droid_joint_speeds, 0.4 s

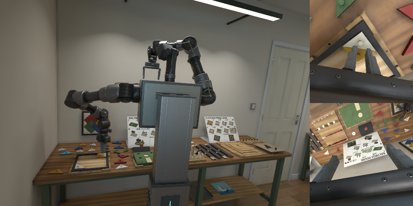R joints 162 -11 -120 82 -43 76 -162, 379 66 1453, 0 0 -100, 0 100 0, 110. L joints 67 67 -108 119 -58 -26 -86, 322 413 866, 0 0 -100, -67 -74 0, 19. Torso joints 862. Base. Camera -903 260 1434, 97 -18 -14, -17 -98 8

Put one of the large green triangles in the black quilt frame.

[0.01, 0.00, 0.02, 0.00, -0.01, 0.00, 0.01, 0.00, 0.14, -0.61, 0.05, -0.29, -0.20, 0.13, 1.02, 0.82, -0.001, 0.000, 0.000, 0.000]
